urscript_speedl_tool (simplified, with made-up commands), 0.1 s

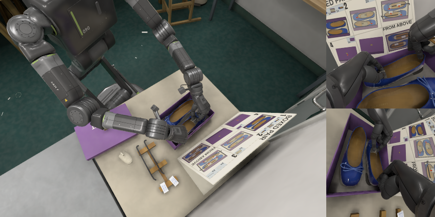R 72 840 237, -4 100 -7, 97 6 25, 0, tips 21 44 80, 18 48 125, 6 43 75, -10 40 66, -22 39 60. L 173 854 333, -20 91 -36, -72 11 69, 0, tips 17 -39 124, 17 -54 126, 6 -45 62, -10 -43 56, -22 -42 51. Base. Camera 902, 1 91 42, 100 -1 0

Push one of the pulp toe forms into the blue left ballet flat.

right: speedl(in_tool([0.013, -0.017, -0.001, 0.00, 0.00, 0.00]), a=5)
right: rq_move(255)
right: set_thumb([0.000, 0.000, 0.000])
right: set_index([0.000, 0.000, 0.000])
right: set_middle([0.000, 0.000, 0.000])
right: set_ring([0.000, 0.000, 0.000])
right: set_little([0.000, 0.000, 0.000])
left: speedl(in_tool([-0.004, -0.001, 0.001, -0.06, 0.01, 0.12]), a=5)
left: rq_move(255)
left: set_thumb([0.000, 0.000, 0.000])
left: set_index([0.000, 0.000, 0.000])
left: set_middle([0.000, 0.000, 0.000])
left: set_ring([0.000, 0.000, 0.000])
left: set_little([0.000, 0.000, 0.000])
set_base([0.000, 0.000, 0.00])
